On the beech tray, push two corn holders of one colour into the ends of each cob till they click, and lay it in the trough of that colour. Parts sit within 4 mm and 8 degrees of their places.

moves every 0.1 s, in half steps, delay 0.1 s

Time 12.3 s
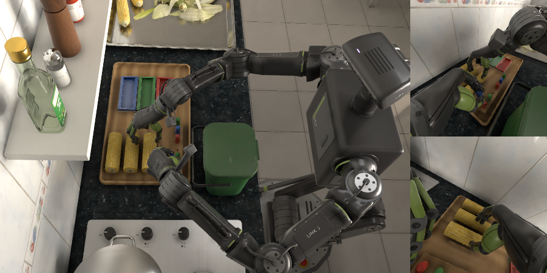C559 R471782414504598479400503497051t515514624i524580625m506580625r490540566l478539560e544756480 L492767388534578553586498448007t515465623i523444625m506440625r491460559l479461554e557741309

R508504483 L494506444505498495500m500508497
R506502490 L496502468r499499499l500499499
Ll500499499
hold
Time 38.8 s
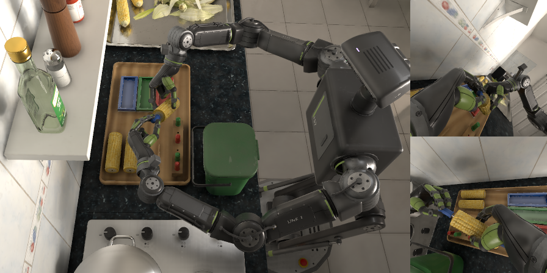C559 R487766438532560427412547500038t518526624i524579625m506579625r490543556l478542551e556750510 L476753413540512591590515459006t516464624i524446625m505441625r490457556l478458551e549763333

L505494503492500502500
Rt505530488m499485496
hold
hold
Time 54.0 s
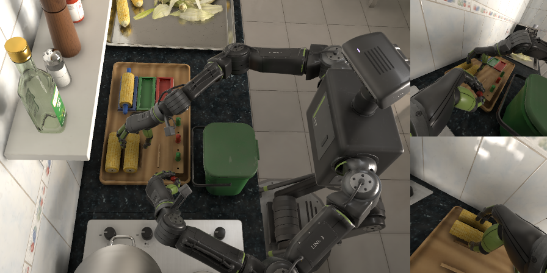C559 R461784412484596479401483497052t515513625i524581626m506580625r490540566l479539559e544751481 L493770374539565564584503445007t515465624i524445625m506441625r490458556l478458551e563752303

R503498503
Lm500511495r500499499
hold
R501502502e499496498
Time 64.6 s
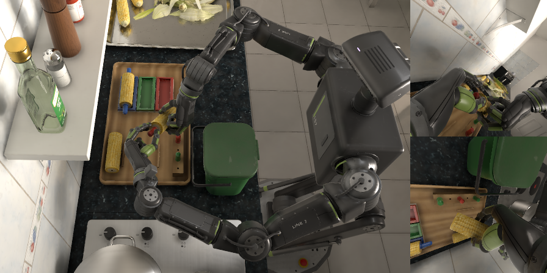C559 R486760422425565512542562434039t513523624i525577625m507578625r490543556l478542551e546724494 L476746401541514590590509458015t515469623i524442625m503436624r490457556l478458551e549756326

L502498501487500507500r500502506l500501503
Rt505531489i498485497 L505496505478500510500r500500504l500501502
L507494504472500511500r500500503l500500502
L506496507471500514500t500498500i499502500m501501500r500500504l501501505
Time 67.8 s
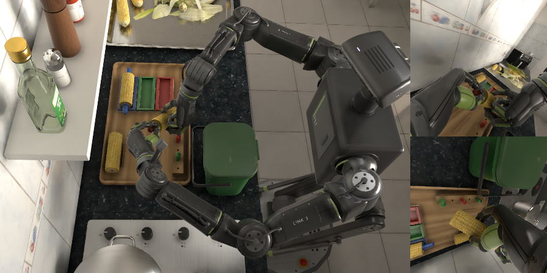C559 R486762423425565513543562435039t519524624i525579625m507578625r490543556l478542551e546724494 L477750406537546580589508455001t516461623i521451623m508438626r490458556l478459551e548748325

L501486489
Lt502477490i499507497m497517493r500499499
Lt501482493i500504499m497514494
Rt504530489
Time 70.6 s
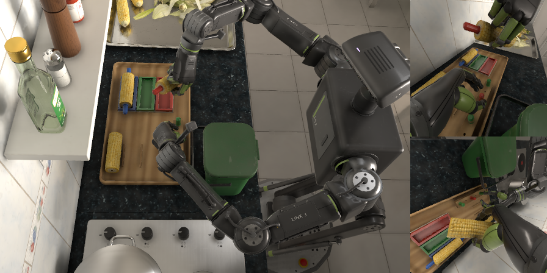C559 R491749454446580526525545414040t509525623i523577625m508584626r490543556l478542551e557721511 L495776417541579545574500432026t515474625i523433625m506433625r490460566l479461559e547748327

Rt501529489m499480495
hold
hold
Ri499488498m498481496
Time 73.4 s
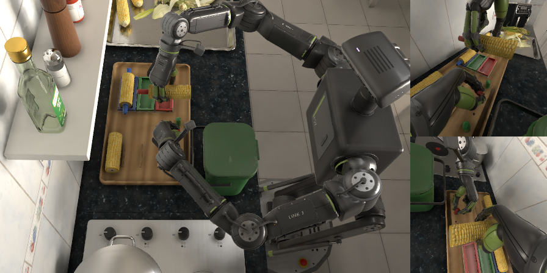C559 R488757447521598505442517421039t501525622i524575625m511584626r490543556l478542551e551724504 L494779421542577548574502433008t516464625i523443625m507440626r490460560l479460554e547752330

R498508494488532485500 L481456476529492486500
R498508494488532485500 L481460474529494486500
R499506496488532485500 L479460475529494486500r500499498l500499498
R499506496488532485500 L479462475529492486500
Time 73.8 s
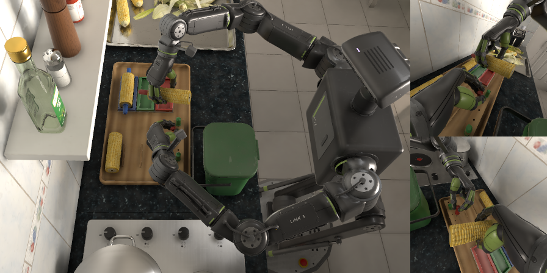C559 R488759445532594490426518435039t501525622i524575625m511584626r490543556l478542551e552727506 L490769417545561565578508437008t516464625i524443625m507440626r490459558l479459553e548754328

R499506496488532485500e501504504 L476464473530492488500
R499508496487532483500 L476466471530494488500t499482493r499498499
R499506496488532485500 L476466473529494486500
R501508496488532485500 L476466473529494486500
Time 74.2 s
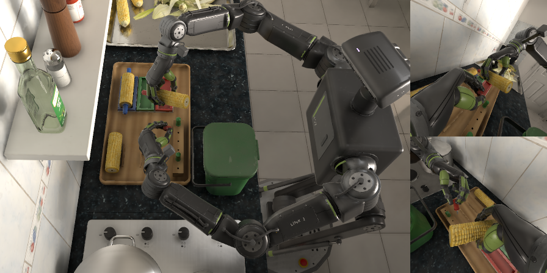C559 R487761444539588472415523452039t501525622i524575625m511584626r490543556l478542551e553728507 L485761412546541578582514444008t516464625i524443625m506440626r490458556l478459551e549758328

R501508496488532485500 L474466474529494486500
R501508496488532485500 L475468476529492486500
R501508496488532485500 L476470479528492489500
R501508496487532483500 L478472485526494489500
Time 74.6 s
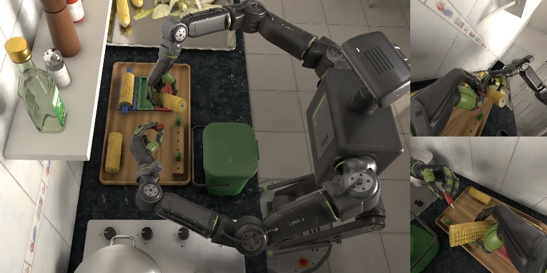C559 R487763442540580455409530471039t500525622i524575625m511584626r490543556l478542551e554730510 L479753407545518587586517452007t516464624i524443625m506440626r490457556l478458551e549761331

R501508496487532483500 L484484500524494490500
R501508496488532485500e504502507 L491496515522494490500
R503508495488532485500e509500512 L502504522t499481493m499512495
R505506495488528487500 L510508524505500497500t499482494i498507498m499511495
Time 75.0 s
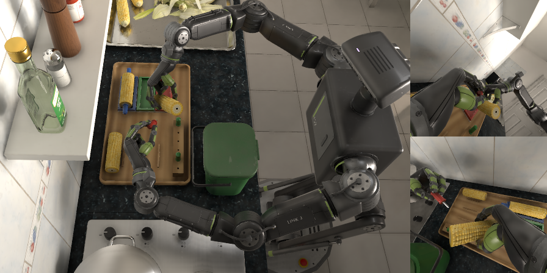C559 R486765441537570439409540490039t500525622i524575625m511584626r490543556l478542551e556732513 L474750406542499591589519459007t516464624i524443625m506440626r490457556l478458551e549764336

R503502497494518491500 L510504516502500499500
hold
hold
hold
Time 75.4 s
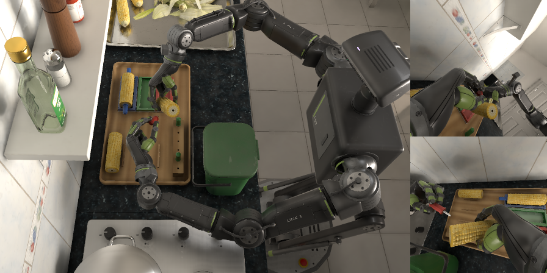C559 R486767440533564430411546501039t500525622i524575625m511584626r490543556l478542551e558732515 L475751410542496591590518460007t516464625i523443625m506440626r490457556l478458551e549766338

hold
hold
R501508518510506506500
R500520539521514509500
R499526552526518512500
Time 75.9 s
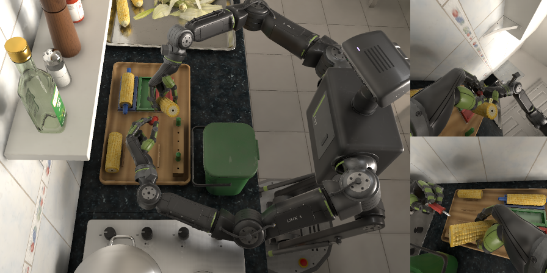C559 R486768441531566431411545503039t500525622i524575625m511584626r490543556l478542551e558732515 L475751410542496591590518460007t516464625i523443625m506440626r490457556l478458551e549766338

R499528552528518513500 Lt498482493
R499530552528518513500
R499530550528520513500
R498528548528520513500
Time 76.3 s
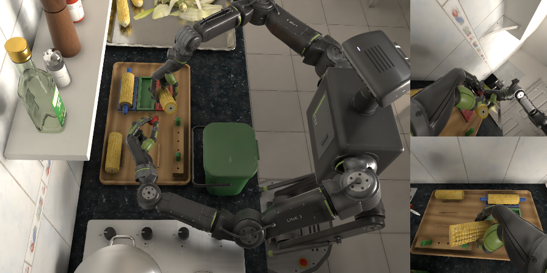C559 R485775453516581443409534523039t500525622i524575625m511584626r490543556l478542551e562730520 L475751410542496591590518460007t515464625i523443625m506440626r490457556l478458551e549766338

R499528550528518513500e508488506
R499530550528518513500
R499530550528518513500
R500530548528518511500
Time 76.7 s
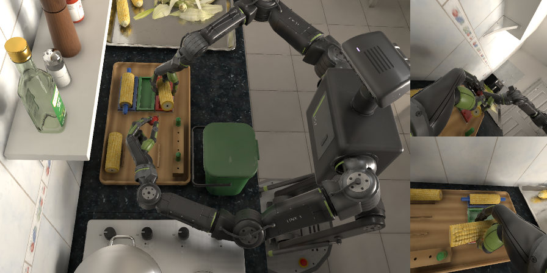C559 R483783465500592460411518542039t500525622i524575625m511584626r490543556l478542551e565728523 L475751410542496591590518460007t515464624i523443625m506440626r490457556l478458551e549766338

R500530546528518511500
R499524537523514510500
R499518529519512508500
R500510516512508505500
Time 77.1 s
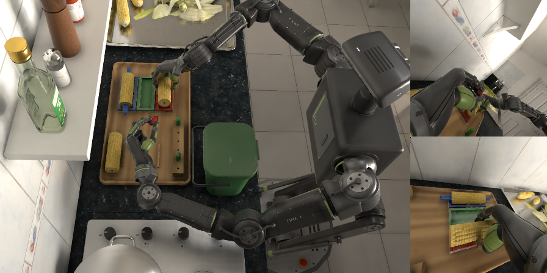C559 R482790476488597479416502555039t500525622i524575625m511584626r490543556l478542551e566730523 L475751410542496591590518460007t515464624i523443625m506440626r490457556l478458551e549766338

hold
hold
R503494497
Rt508525494i498489498m498483497
R501498498t508520496i499492499m498486498
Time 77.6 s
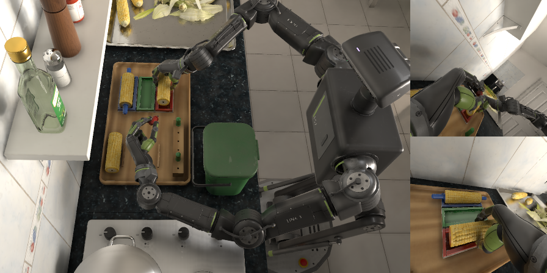C559 R481791478485598484418497557039t500525622i524575625m511584626r490543556l478542551e565731523 L475751410542496591590518460007t515464624i523443625m506440626r490457556l478458551e549766338

R502504499t507516497i499494499m498487498
R502506499t507514497i499495499m497489498
R504506499t506513498i499496499m498490498
Rt505512498i499497499m498491498
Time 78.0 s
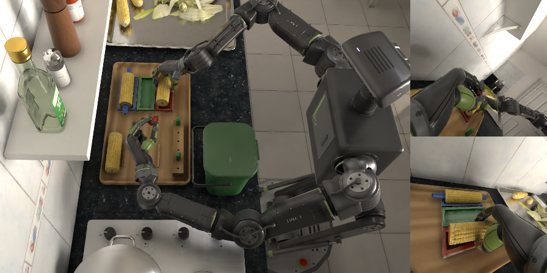C559 R481793478485598484418497557041t503523623i524575625m510583626r490543556l478542551e565731523 L475751410542496591590518460007t515464624i523443625m506440626r490457556l478458551e549766338

Rt504511498
Ri500497500
Rt504510499m499492499 Lt498483493m500512494
R502496499500498500500
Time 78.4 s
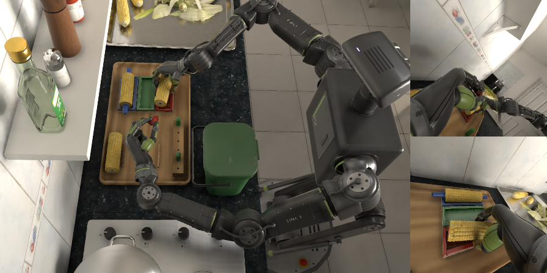C559 R481793478485598484418497557042t507522623i523576625m509582626r490543556l478542551e565731523 L475751410542496591590518460007t515464624i523443625m506440626r490457556l478458551e549766338

R500498500503484497500
R500500500507472494500t502511498m499493499
R500504500507476496500
R502508499503486497500
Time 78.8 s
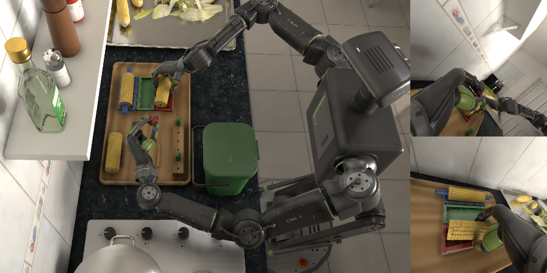C559 R481794478489598485412498548042t509521624i524576625m508582626r490543556l478542551e566731524 L475751410542496591590518460008t515465624i523444625m506440625r490457556l478458551e549766338

R503510497502494499500e495500495
R503510497500496500500t501508499i500498500m500495499e497496497
R501504496500492500500t500503500i500499500m500498500
R501502498500486500500t500499500i500501500m500501500
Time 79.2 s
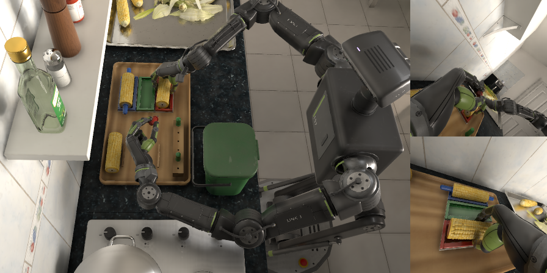C559 R481796479491599486409498542042t509522624i524576625m508582626r490543556l478542551e566731524 L475751410542496591590518460008t515465624i523444625m506440625r490457556l478458551e549766338

R502500499499478502500t500497500i500504500m500504500
R500500500497474503500t500495500i500506500m500506500
R500498500496472501500t503490500m499507500r500498504l500499501
R502498499496470501500t505489500m499500500r500499503l501498505
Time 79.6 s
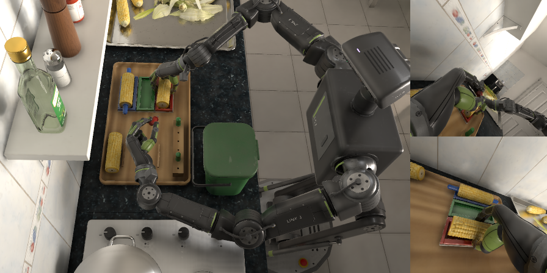C559 R481796478492598484404497528048t509519624i524579625m508585626r490543556l478542551e568732526 L475751410542496591590518460008t515465624i523444625m506440625r490457556l478458551e549767338

R502498499497470503500t506492500m499495499r500498507l500499504
R501498498499470502500t504498500m499494499r500500504l500499503
R501498498499472502500t501502500m499496499r500499503l500500502
R501498498497476503500t500502500r500500502
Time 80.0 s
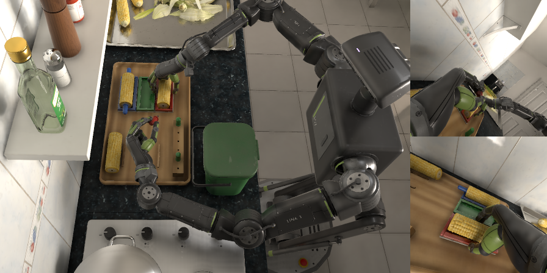C559 R481797478495598480400496506059t515509624i524582625m507583625r490541562l478540555e570733528 L475751410542496591590518460008t515465624i523444625m506440625r490457556l478458551e549767337

R501496498498486501500r500500502l500500502
R501496498r500500502
Rm500501501r500500502l500500502
hold
